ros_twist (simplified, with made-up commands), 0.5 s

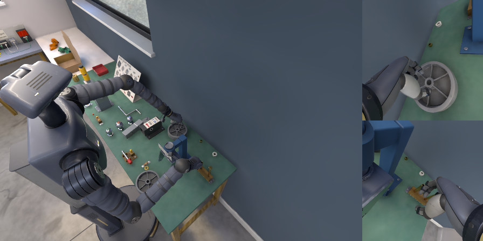R 528 -199 162, -1 0 -100, 96 29 -1, 32, tips 15 24 124, 24 71 125, 6 70 125, -10 40 66, -22 39 59. L 635 183 85, 0 0 -100, -82 58 0, 28, tips 15 -17 125, 15 -76 126, 6 -44 74, -10 -40 66, -22 -39 59. Base. Camera 235 -603 1178, 32 57 -76, 86 -50 -2

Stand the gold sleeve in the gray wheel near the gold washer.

right_twist: {linear: {x: 0.157, y: 0.031, z: -0.023}, angular: {x: 0.01, y: 0.01, z: -0.20}}
right_gripper: {position: 0.034}
right_thumb: {thumb_x: 0.000, thumb_y: 0.000, thumb_z: 0.000}
right_index: {index_x: 0.000, index_y: 0.000, index_z: 0.000}
right_middle: {middle_x: 0.000, middle_y: 0.000, middle_z: 0.000}
right_ring: {ring_x: 0.000, ring_y: 0.000, ring_z: 0.000}
right_little: {little_x: 0.000, little_y: 0.000, little_z: 0.000}
left_twist: {linear: {x: 0.000, y: 0.000, z: 0.000}, angular: {x: 0.00, y: 0.00, z: 0.00}}
left_gripper: {position: 0.028}
left_thumb: {thumb_x: 0.000, thumb_y: 0.000, thumb_z: 0.000}
left_index: {index_x: 0.000, index_y: 0.000, index_z: 0.000}
left_middle: {middle_x: 0.000, middle_y: 0.000, middle_z: 0.000}
left_ring: {ring_x: 0.000, ring_y: 0.000, ring_z: 0.000}
left_little: {little_x: 0.000, little_y: 0.000, little_z: 0.000}
cmd_vel: {linear: {x: 0.000, y: 0.000}, angular: {z: 0.000}}
